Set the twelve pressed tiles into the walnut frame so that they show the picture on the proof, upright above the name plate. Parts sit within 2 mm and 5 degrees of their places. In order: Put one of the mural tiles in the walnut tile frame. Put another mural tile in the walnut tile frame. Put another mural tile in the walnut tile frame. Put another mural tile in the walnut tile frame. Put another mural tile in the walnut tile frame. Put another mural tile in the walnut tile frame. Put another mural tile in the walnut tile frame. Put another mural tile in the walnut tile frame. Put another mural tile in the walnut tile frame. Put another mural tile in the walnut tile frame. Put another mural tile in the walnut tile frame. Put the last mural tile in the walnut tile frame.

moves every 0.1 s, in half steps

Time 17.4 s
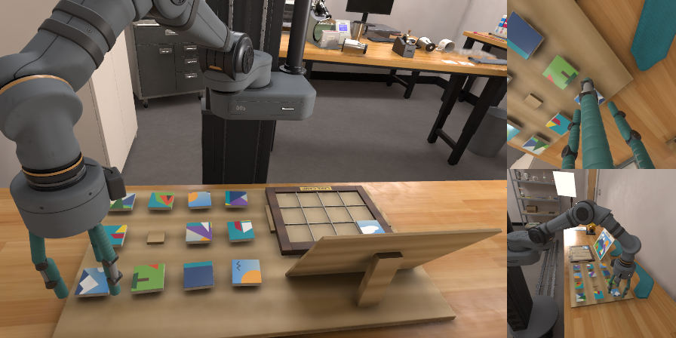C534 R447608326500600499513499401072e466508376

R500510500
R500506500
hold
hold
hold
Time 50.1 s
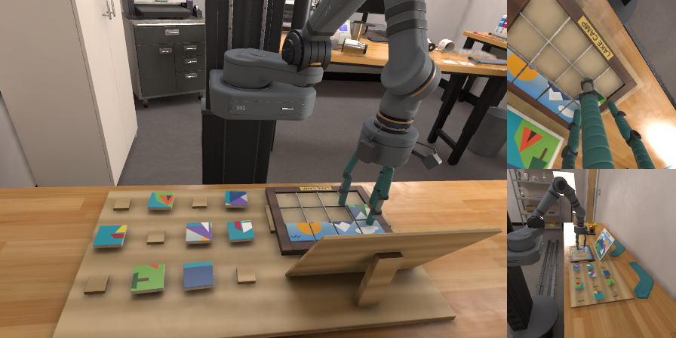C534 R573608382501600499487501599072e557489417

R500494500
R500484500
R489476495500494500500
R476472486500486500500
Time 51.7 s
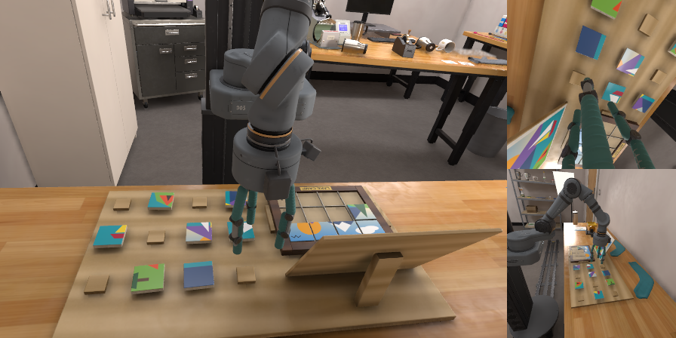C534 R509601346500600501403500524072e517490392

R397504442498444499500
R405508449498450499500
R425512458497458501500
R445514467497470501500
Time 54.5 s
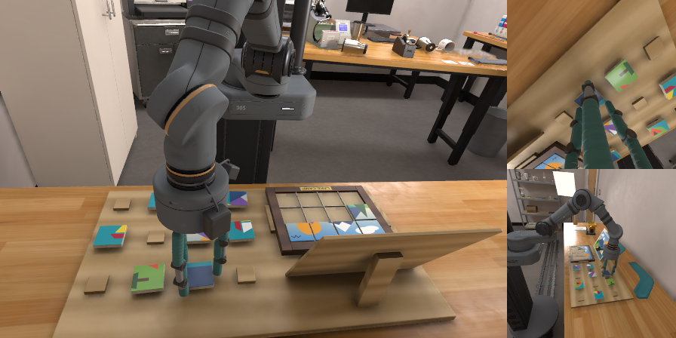C534 R486610333500600500402500482059e498500379

hold
R502494501
R502484501
R510476507
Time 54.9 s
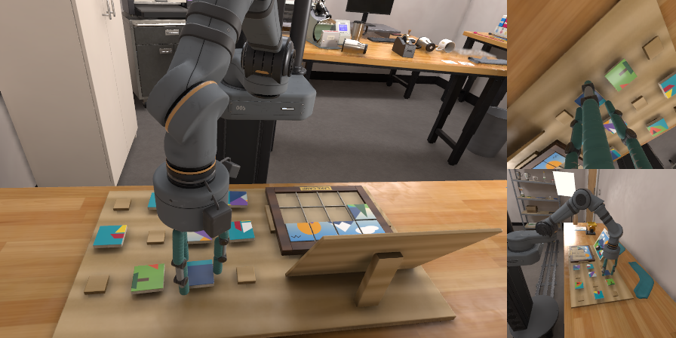C534 R486609333500600500402500482059e498499379

R524472516
R544474528
R565478540
R584484553502502501500
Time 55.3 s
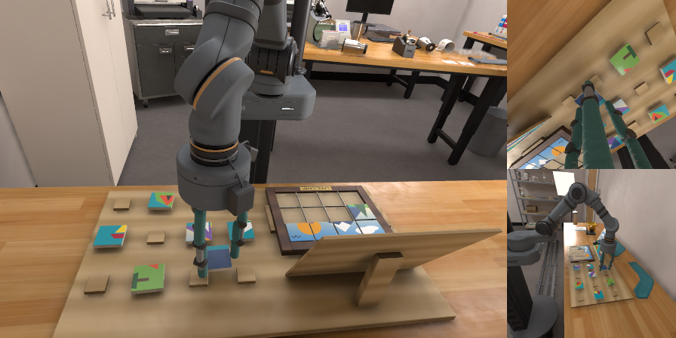C534 R493603337500600499402500482059e505493385

R597490561
R603496564502502501500
R604500565
R604500565
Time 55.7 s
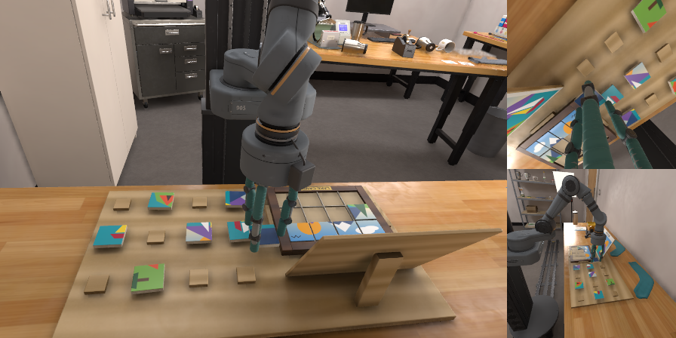C534 R517601352499600500401499484059e520487395

R604500565501502498500
R603500564e568490552
R602500566501502498500e568492552
R599502562e561494544
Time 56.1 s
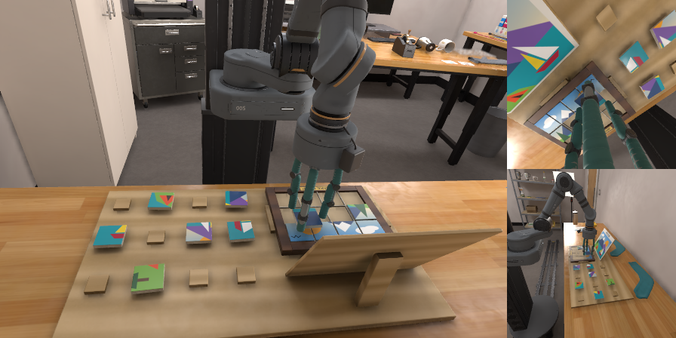C534 R537602365500600500401500485059e535484407

R589510555502502501500
R574516546
R554516535501500498500
R534512521
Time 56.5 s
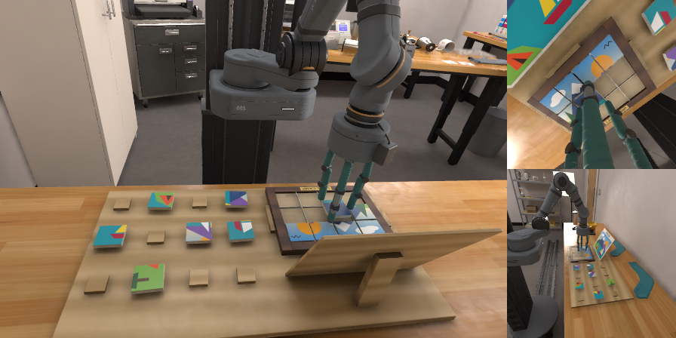C534 R556604377500600500401500486059e545484412

R517510510
R507506503
hold
hold
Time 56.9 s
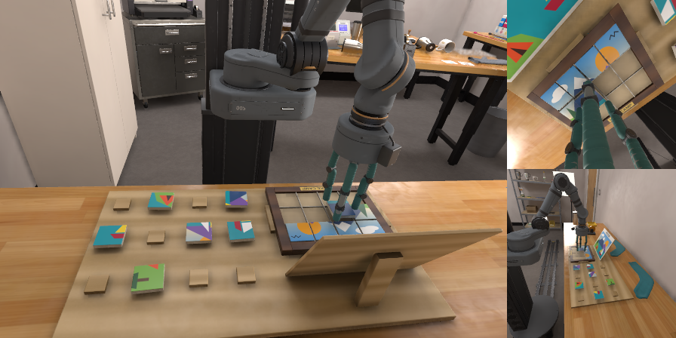C534 R559606379500600500401500486059e547485412

hold
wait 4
R500502500
R500506500500502500500
R500508500
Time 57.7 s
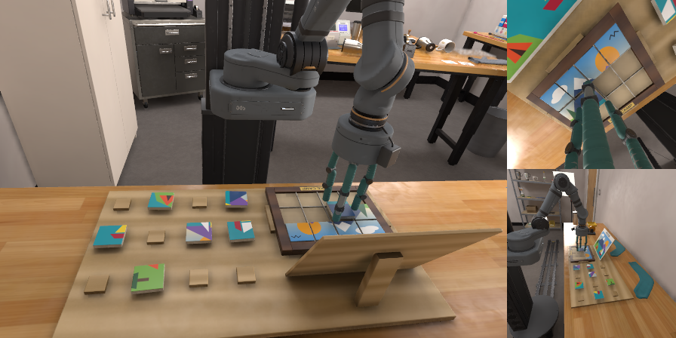C534 R559606378500600500401500487059e547485412

R500508500
R499508502
R499508502
hold
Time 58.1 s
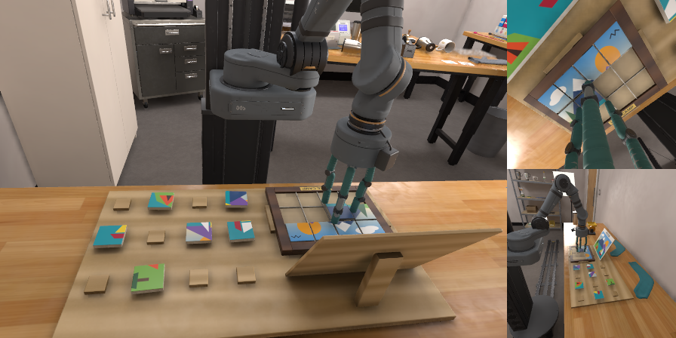C534 R559608379500600500401500487059e548486411

hold
hold
R500500500500500500513
hold
hold
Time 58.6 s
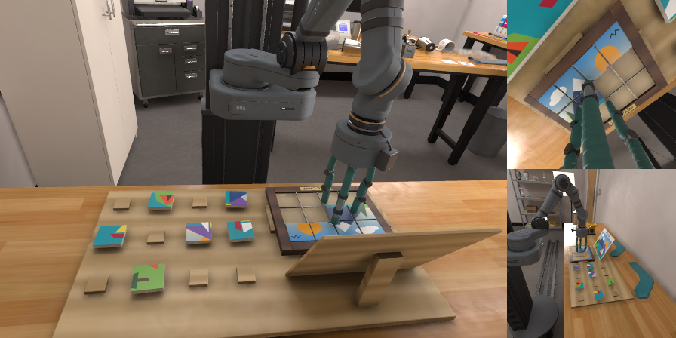C534 R559608379500600500401500487063e548486411

hold
hold
hold
R500496500
R500484500
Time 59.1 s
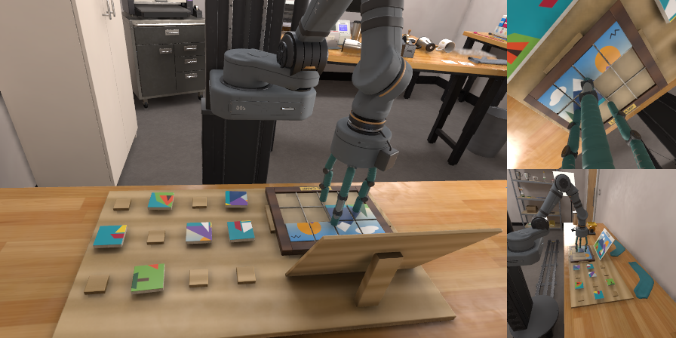C534 R559608379500600500401500487072e547486411

R488476501
R471474504
R448476507
R422482510500502500500
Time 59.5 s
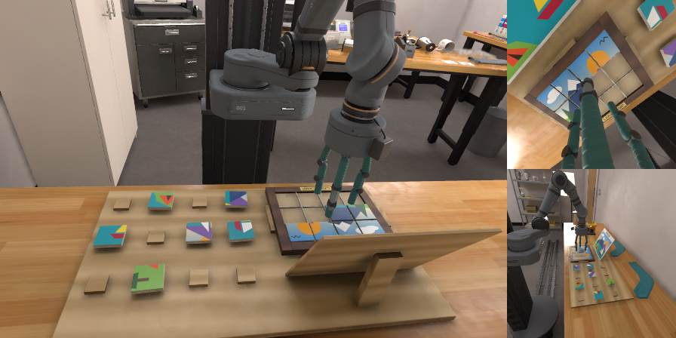C534 R553603379501600500401500487072e543482415

R401490513
R387496515502504501500
R380500516
R380500516e446498506
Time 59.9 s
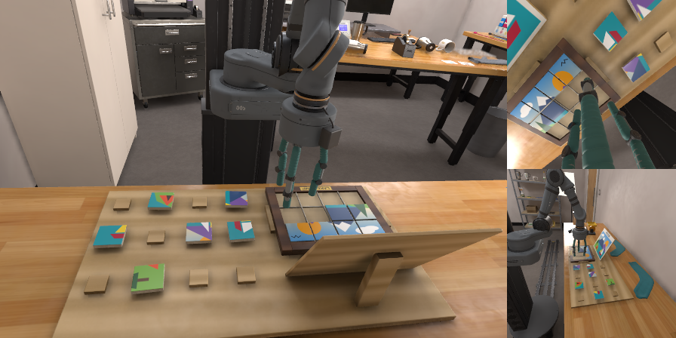C534 R529601382501600500401501489072e529479416

R386504517499502502500e455506507
R397508516499504502500e454510498
R413514512e458512491
R432516508
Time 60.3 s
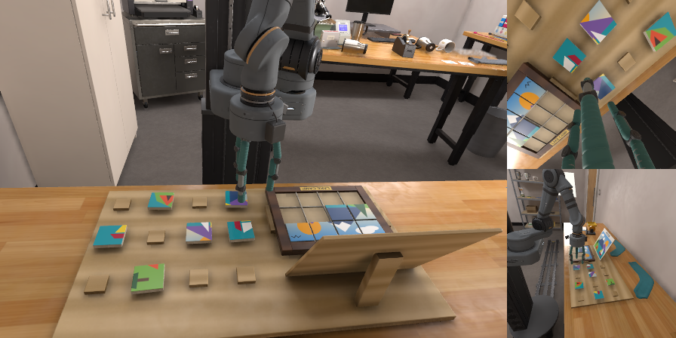C534 R506603385501600499400501491072e519480416

R455516506
R477512502
R491506500
hold
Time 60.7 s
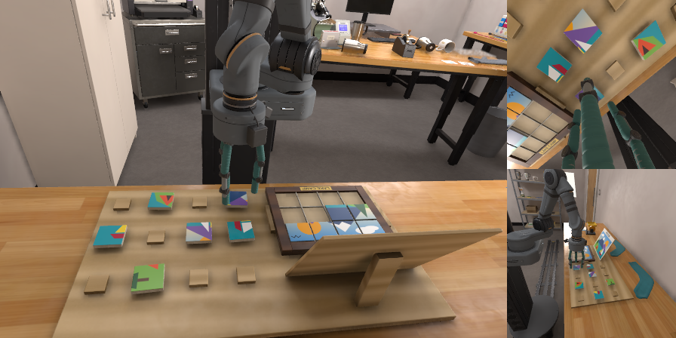C534 R500605386501600499400501491072e514481414

R500500500
hold
hold
hold
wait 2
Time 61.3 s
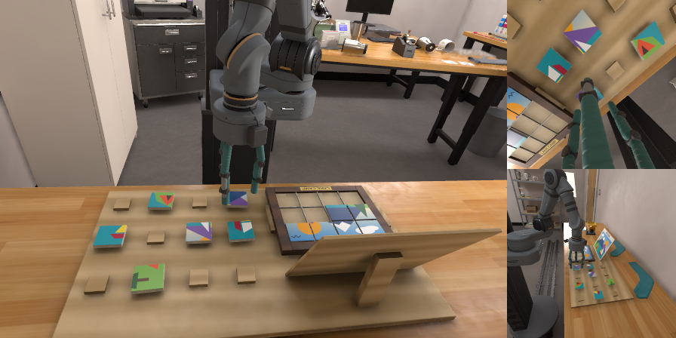C534 R500605386500600499400500491072e514481414

R500508500500502500500
R498516499
R498518499500502500500
R498514499e498512495
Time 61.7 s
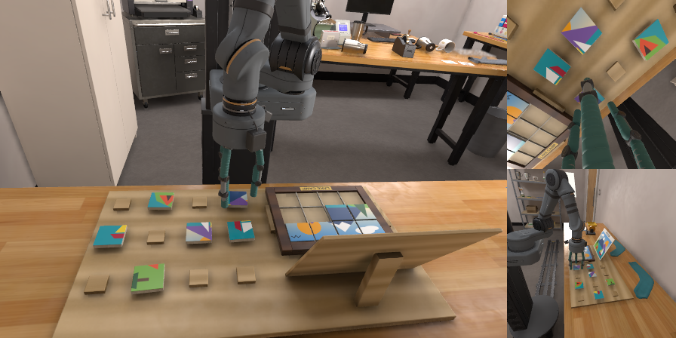C534 R499608386500600499400500492072e513483412

R500510500e501510498
R500506500e502506501
Re500500500
hold
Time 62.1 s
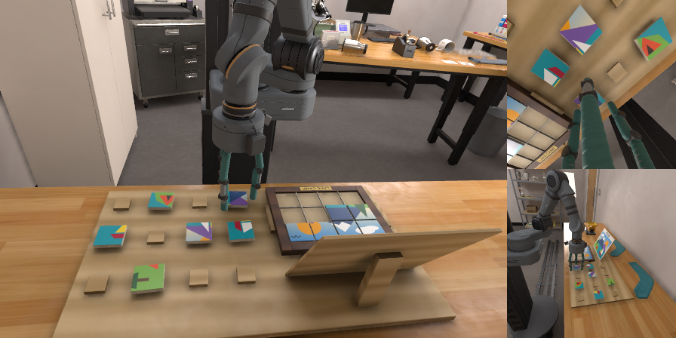C534 R499610386500600499400500492072e513484412

hold
hold
R502500501500500500476
hold
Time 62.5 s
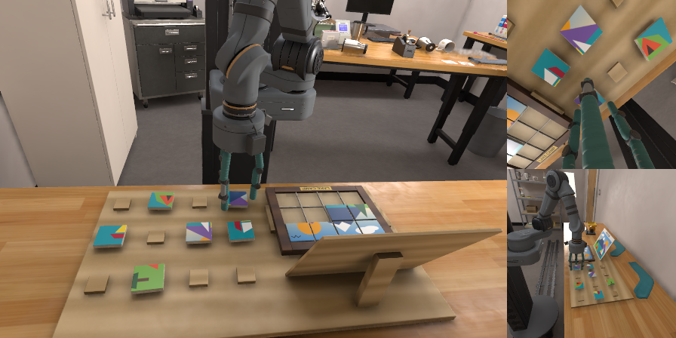C534 R499609386500600499400500492068e513484412

hold
hold
hold
hold
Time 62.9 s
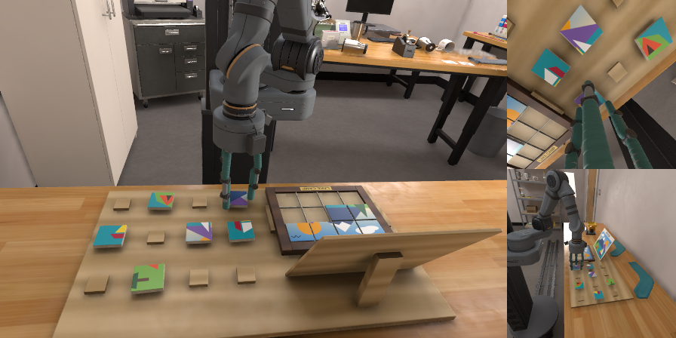C534 R500609386500600499400500492059e513484412

R500498500
R500490500500502500500
R503480499500504500500
R512474497500512500500
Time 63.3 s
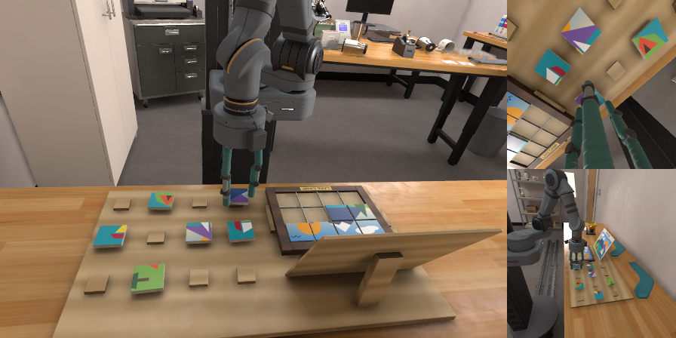C534 R500607385500600499400500495059e514483413

R524474496500522500500
R543476494502538501500
R557480491502552501500
R570488489500564500500
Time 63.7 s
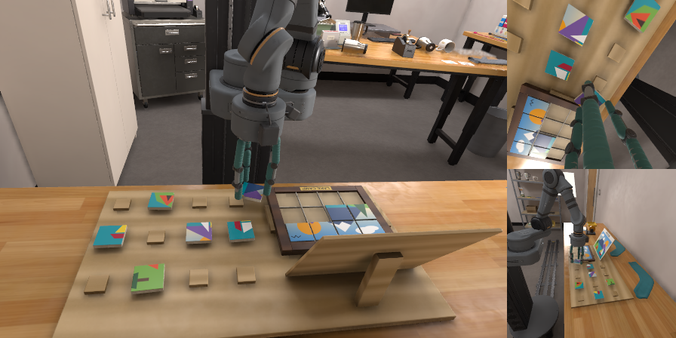C534 R510602384499600500404499526059e522481417

R577494487500570500500
R579498486500574500500
R578500488498574499500
R578500488498574499500
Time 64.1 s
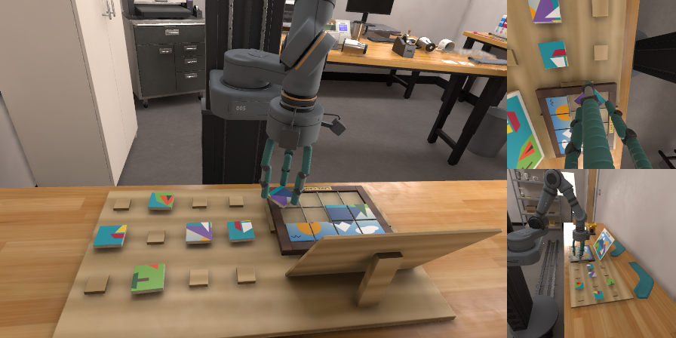C534 R528601381500600500432499573059e531482419

R577500487498574499500
R572508488498568499500
R562514490498560499500
R549516490498546499500
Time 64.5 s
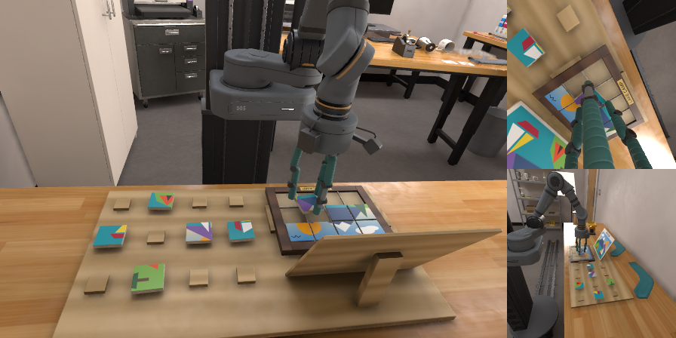C534 R543603379500600500473500596059e540484418

R534514494498532499500
R520512496498520499500
R510508498498510499500
hold
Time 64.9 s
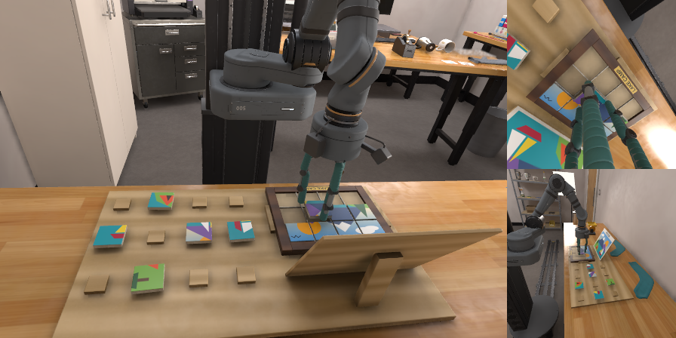C534 R547606378500600499486501599059e543486417

hold
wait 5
R500502500
R501506498500498500500
R501508498
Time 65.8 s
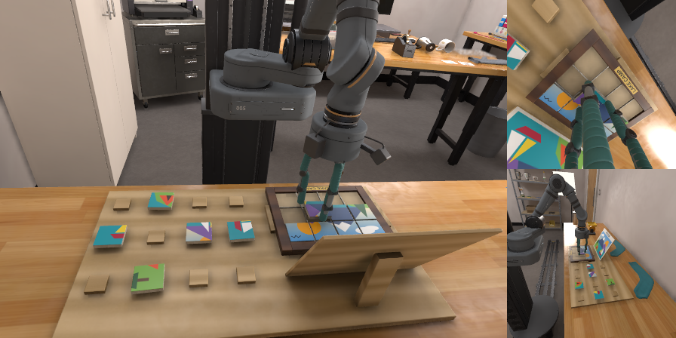C534 R546606378500600499485501599059e543487416

R499508497
R498508499
R500506500
R502504501
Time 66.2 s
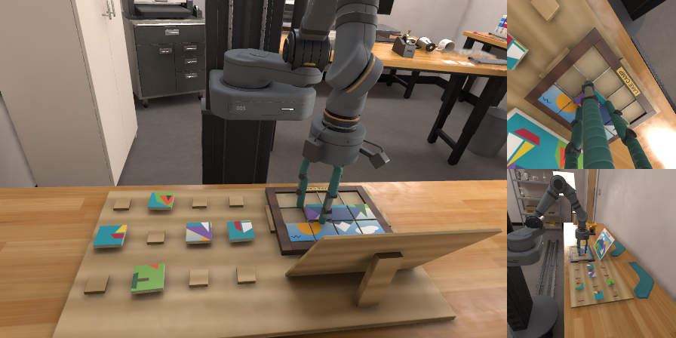C534 R546608378500600499485501599059e543488415

R500502500
hold
hold
R500500500500500500513
